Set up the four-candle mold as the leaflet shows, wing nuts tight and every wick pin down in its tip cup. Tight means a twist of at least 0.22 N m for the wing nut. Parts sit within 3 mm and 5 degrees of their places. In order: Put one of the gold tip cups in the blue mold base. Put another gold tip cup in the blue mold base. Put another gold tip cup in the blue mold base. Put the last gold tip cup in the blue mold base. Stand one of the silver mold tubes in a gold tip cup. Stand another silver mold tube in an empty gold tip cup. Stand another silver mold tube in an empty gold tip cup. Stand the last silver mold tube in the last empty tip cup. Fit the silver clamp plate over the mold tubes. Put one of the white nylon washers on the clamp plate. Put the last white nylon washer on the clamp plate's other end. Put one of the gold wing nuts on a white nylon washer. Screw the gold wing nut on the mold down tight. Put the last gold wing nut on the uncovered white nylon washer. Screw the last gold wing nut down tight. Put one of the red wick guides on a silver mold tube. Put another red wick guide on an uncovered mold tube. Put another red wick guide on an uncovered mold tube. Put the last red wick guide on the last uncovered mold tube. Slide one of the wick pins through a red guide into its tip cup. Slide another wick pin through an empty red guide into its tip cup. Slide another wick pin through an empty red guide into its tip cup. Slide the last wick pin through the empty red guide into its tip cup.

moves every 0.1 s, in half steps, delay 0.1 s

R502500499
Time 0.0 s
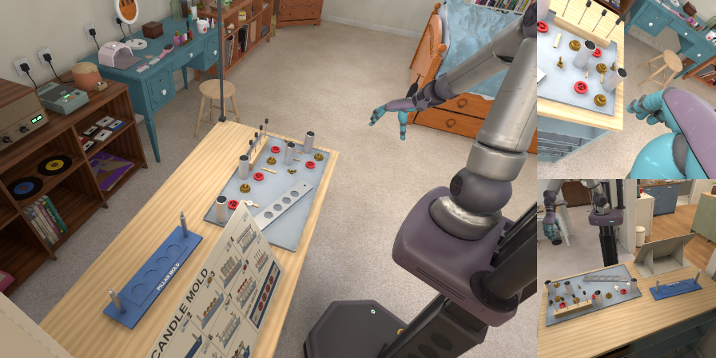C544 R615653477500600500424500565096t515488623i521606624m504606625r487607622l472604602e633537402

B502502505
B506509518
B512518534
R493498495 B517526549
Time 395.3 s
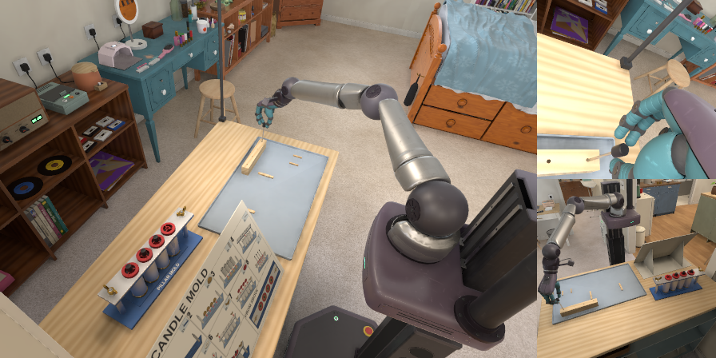C544 R509688526500600500433500575020t514529624i524565625m507564625r490540566l478539559e585608443

Rt501504500i500495500m500495500
hold
Rt500504500i500495500m500495500
Rt500503500i500495500m500495500
Rt500503500i500495500m500495500
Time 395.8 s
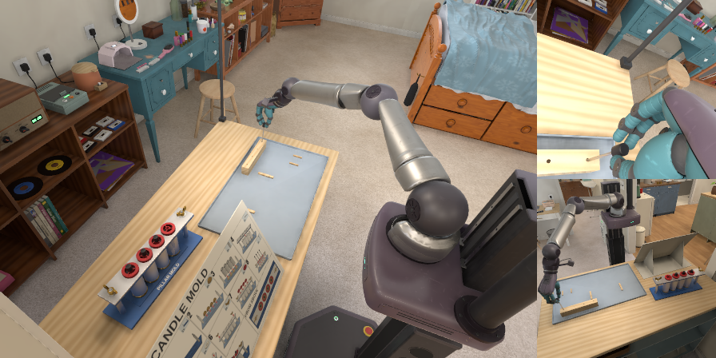C544 R509688526500600500434500575012t515533624i524560625m507560625r490540566l478539559e585608443

Rt500504500i500495500m500494500
Rt500501500i500499500m499499500
Rt500502499i499499499m499499499r500500499l501500499
Rr500500498
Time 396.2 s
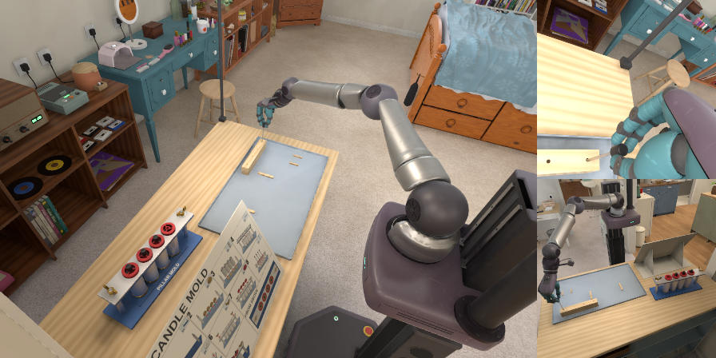C544 R509688526500600500434500575007t515533625i524556626m507556626r490540566l478539559e585608443

Rt501503499l500500498
hold
hold
R501466496
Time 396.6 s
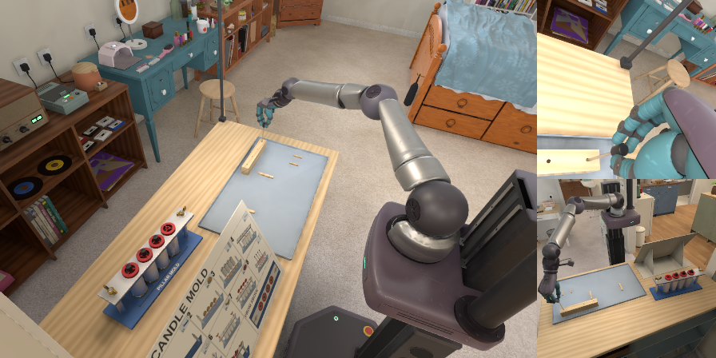C544 R509688526500600500434500575008t515534624i524557625m506556625r490540564l479539558e585608443

R499432496e508468497
R499394496500496500500e513452492
R496376490500492500500e513448492
R482386460500486500500
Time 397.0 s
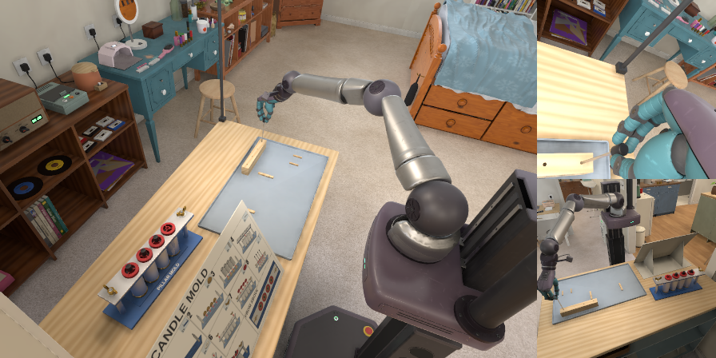C544 R509679525500600500433500574008t515534624i524557625m506556625r490540564l478539557e586604442

R464408427500480500500t499502500r500500499
R447438397500476500500
R437458380500474500500
R434472375498476500500e501448480
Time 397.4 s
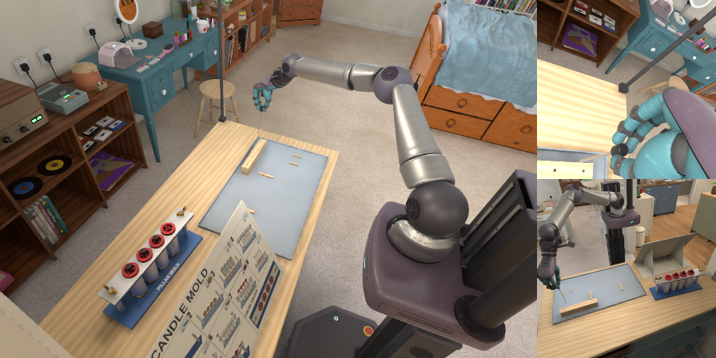C544 R504663516500600501426500567008t515533625i524557625m506556625r490540563l478539557e589592440

R433480373498476500500e495454481
R433482373500476500500e489460481
R433482371500476500500
R431482371500476500500
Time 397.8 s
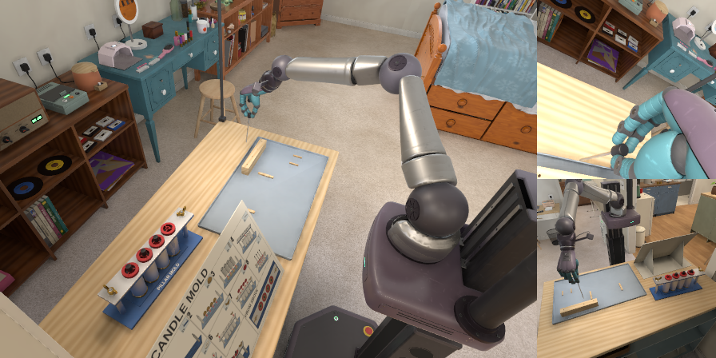C544 R493660496500600500417500556008t514534625i524557625m506556625r490540563l478539557e589583436

R431484371500476500500
R433484373500476500500e469474481
R433484371498476500500
R433484373498476500500
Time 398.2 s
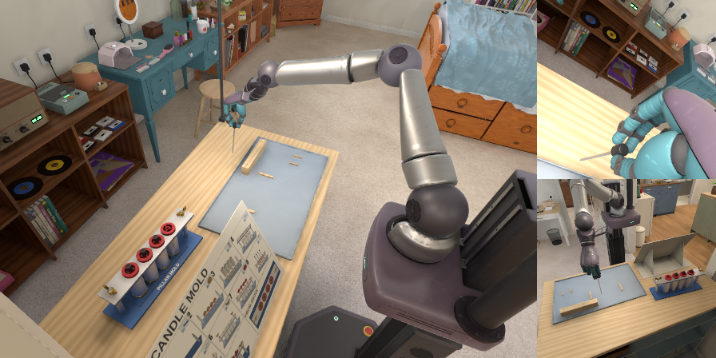C544 R481657475500600501410500545008t514534625i524557625m506556625r491540563l478539557e584577432

R431484371498476500500
R431482371500476500500
R433484373500476500500e452488479
R433484373500476500500e450494479
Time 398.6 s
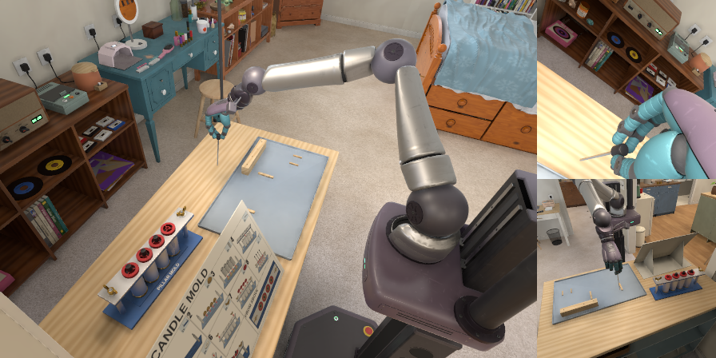C544 R468654452500600500405500530008t514534625i524557625m506556625r491540563l478539557e576572427

R433484373500476500500e448498480
R433484373500476500500
R433484373500476500500
R431484373498476500500
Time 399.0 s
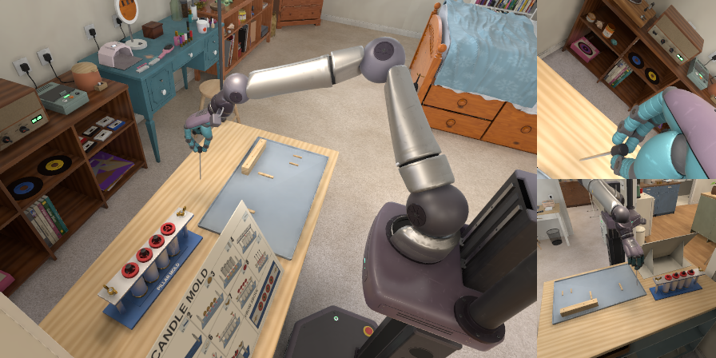C544 R458652433500600501402500518008t514534625i524557625m506556625r491540563l478539557e569572425

R432482375498476502500
R434484375500476502500e435514472
R436484376500476502500
R442486388500478500500
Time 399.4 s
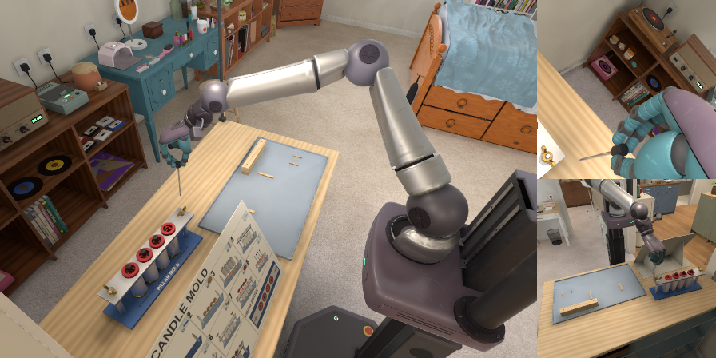C544 R446650413500600500400500505008t514534625i524557625m506556625r491540563l478539557e559572419

R451486405500482500500
R470492438
hold
R498498490
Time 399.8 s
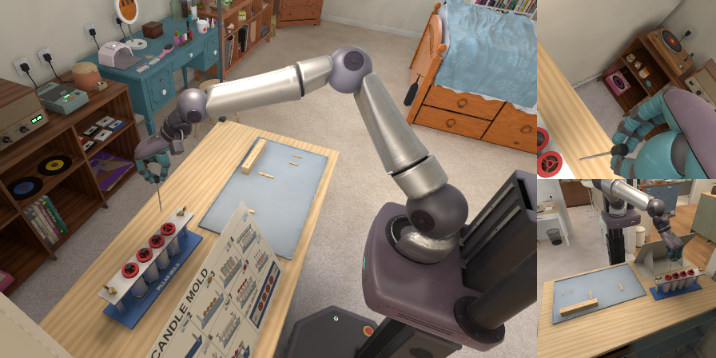C544 R437648395500600500400500493008t514534625i524557625m506556625r491540563l478539557e549575414

hold
hold
R502498500t501503499
hold
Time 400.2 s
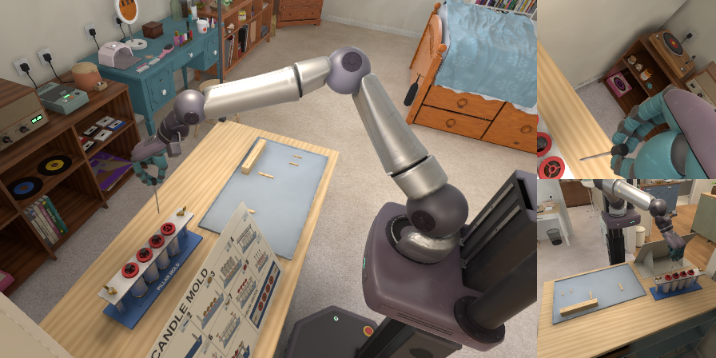C544 R437648395500600500400500493008t514534625i524557625m506556625r491540563l478539557e549575414

hold
R505498503
hold
hold
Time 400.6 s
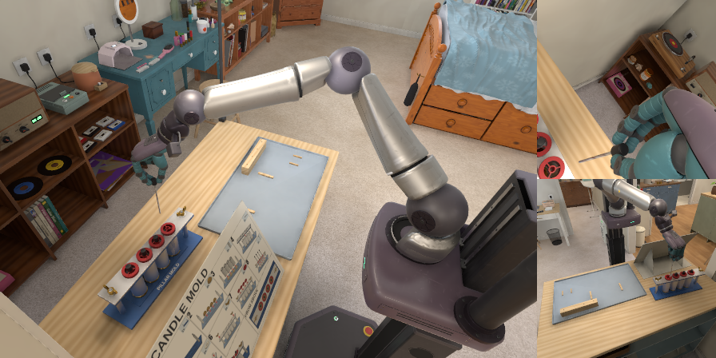C544 R437648395500600500400500493008t515534624i524557625m506556626r491540563l478539557e549575414

hold
hold
R516510483
R529524467
R534532460
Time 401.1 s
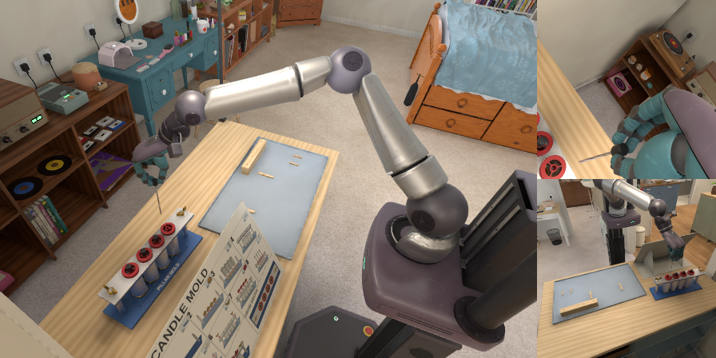C544 R438649394500600500400500493008t515534624i524557625m506556626r491540563l478539557e549574414

R531534465e503490495
R521528477
R512520488
R505516495
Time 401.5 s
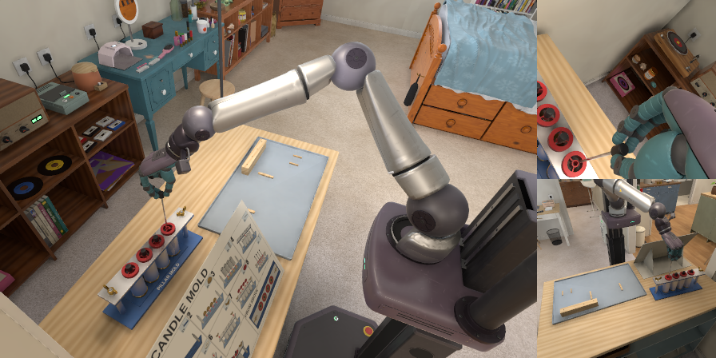C544 R442654389500600500400500493008t515534624i524557625m506556625r491540563l478539557e551572413

R504514499
R504510499
hold
hold
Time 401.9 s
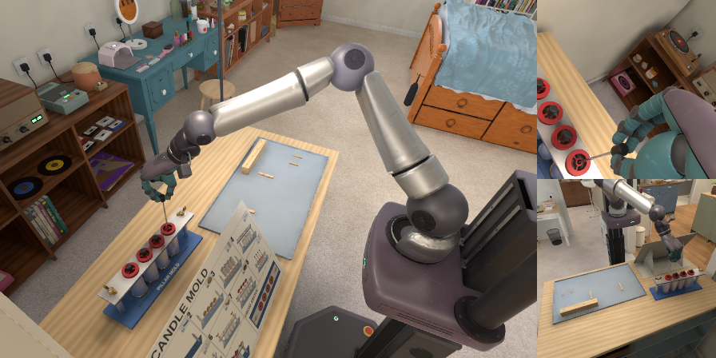C544 R442656388500600500400500493008t515534624i524557625m506556626r491540563l478539557e550572413

R502500500
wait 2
R502498500
hold
R502506498
R502516498502498500500
R499530496502498498500
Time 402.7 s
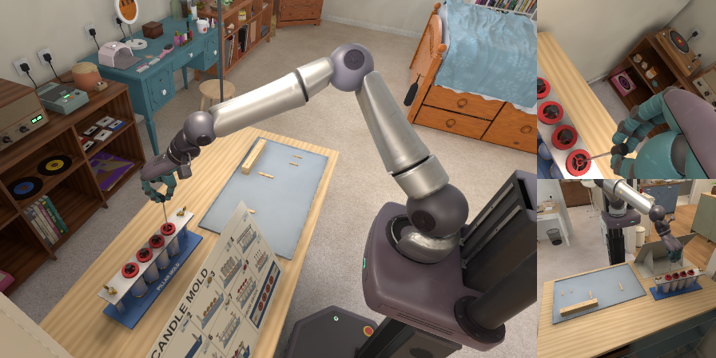C544 R442657388500600500400500493008t515534624i524557625m506556626r491540563l478539557e550572413

R499542496504500497500
R499554496
R499562496504500497500
R501568496
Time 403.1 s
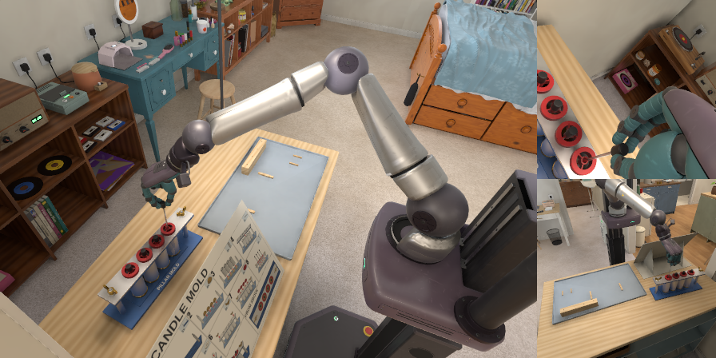C544 R442665388501600502400502493008t515534624i524557625m506556625r491540563l478539557e546575411

R500566498e473530496
R502562500e477528497
R502556502e480528499
R502546500e481522497
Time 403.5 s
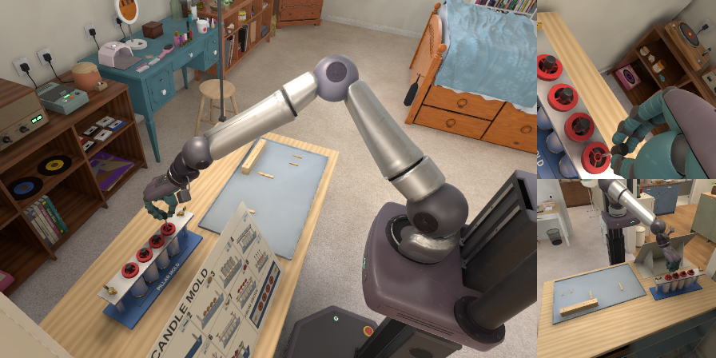C544 R441676387502600503400503493008t515534624i524557625m506556626r491540563l478539557e542579410

R504538499e485518496
R502530500e487514496
R504526501e489514498
R502520500e489512498
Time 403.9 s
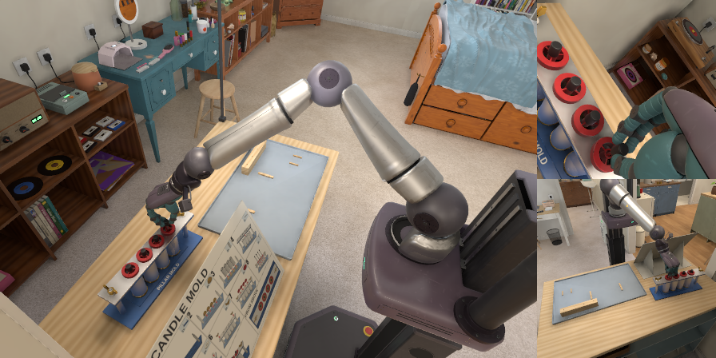C544 R442682387502600503400503493008t515534624i524557625m506556626r491540563l478539557e540581410

R502514500e492510499
Re496506499
R502502500
hold
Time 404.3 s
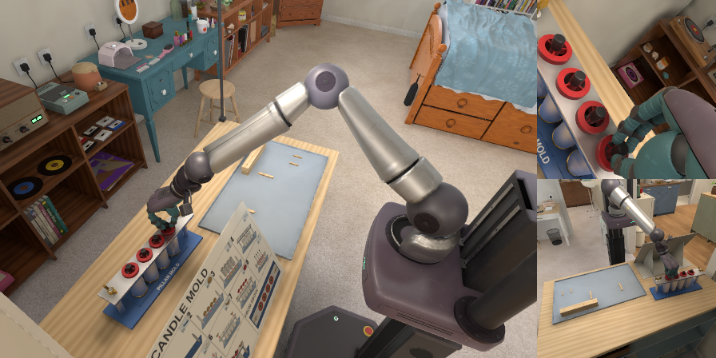C544 R441685387502600503400503493008t515534624i524557625m506556626r490540563l478539557e539583410

hold
hold
Rt500501500i500499500
Rt500499500i500499500m500499500
Rt500498500i500502500m500502500
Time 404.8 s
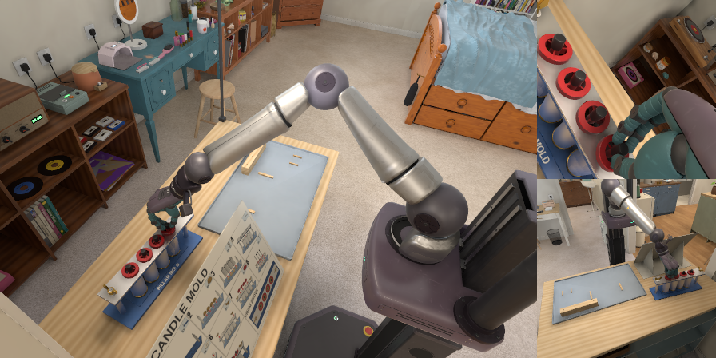C544 R441685387502600503400502493008t515533625i524557626m506556626r491540563l478539557e539583409

Rt500496500i500505500m500505500
Rt500496500i500506500m500506500
Rt500498500i500505500m500506500r500500501l500500501
Rr500500502
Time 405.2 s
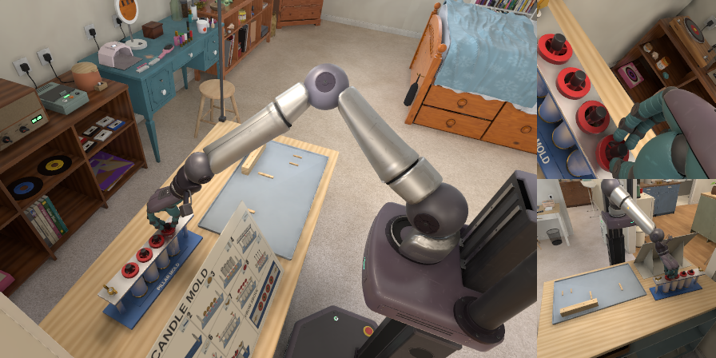C544 R441685387502600503400502493017t514530625i524562625m506561626r491540563l478539557e539583410

Rl500500502
Rr500500502
Rl501500501
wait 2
R504470499t500489500i500512500m500511500
R504442499t500477500i500523500m500523500
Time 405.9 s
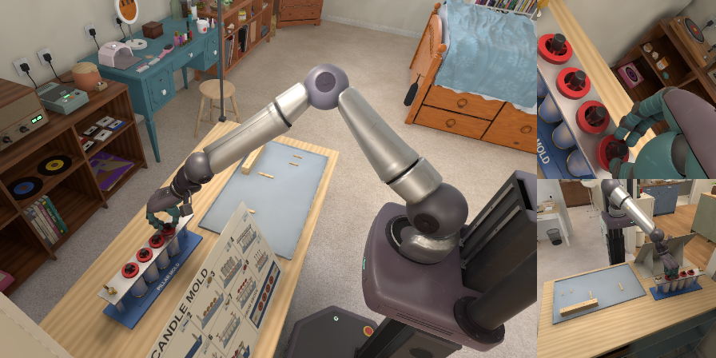C544 R441685387502600503400502493019t515530625i524564625m506564625r491540566l479539559e539583410

R510414498t500472500i500528500m500525500
R522404497m500520500e542454508
R541398493e556440507
R561404488e565432504
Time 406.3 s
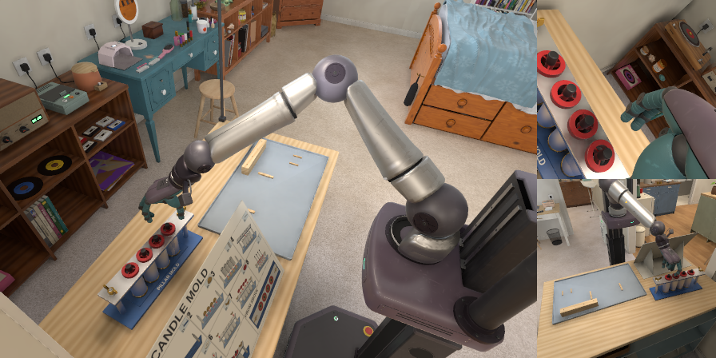C544 R442674387502600503400502493072t514503625i524592626m506590626r491540566l479539559e543577410

R565418488e562436498
R555440489e552452498
R536464494
hold
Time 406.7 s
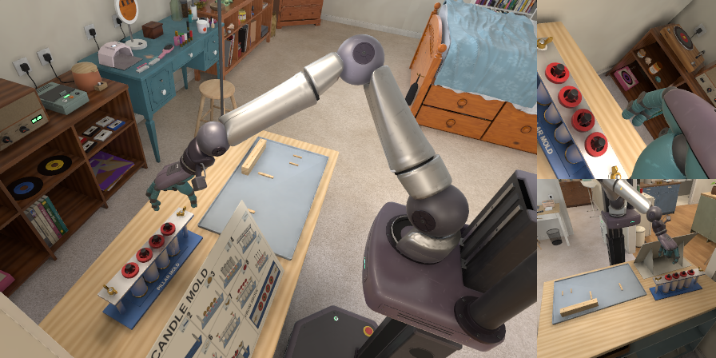C544 R452660385502600503400502493079t514500625i524594626m506594626r491540566l479539559e554566410

hold
hold
hold
hold
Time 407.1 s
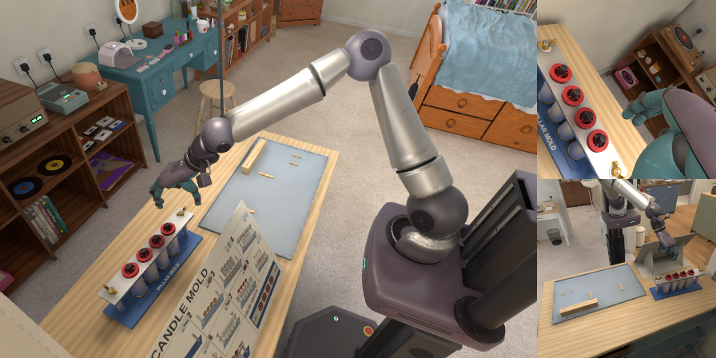C544 R454658385502600503400502493079t514500625i524594626m506594626r491540566l479539559e556564410

hold
hold
hold
hold
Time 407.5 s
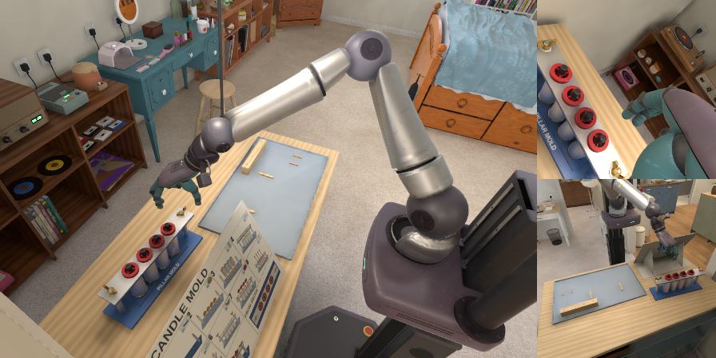C544 R454658385502600503400502493079t514500625i524594626m506594626r491540566l479539559e556564410

hold
hold
hold
hold
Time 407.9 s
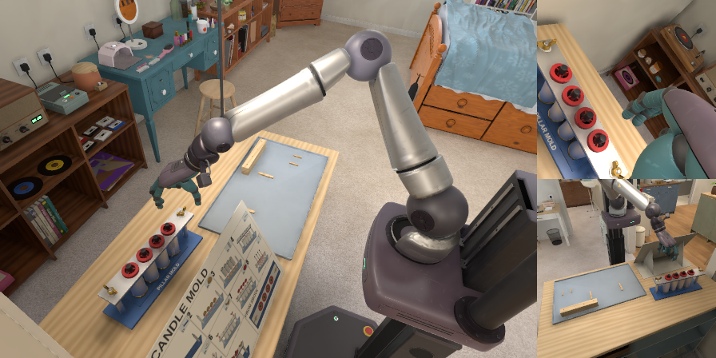C544 R454658385502600503400502493079t514500625i524594626m506594626r491540566l479539559e556564410

done
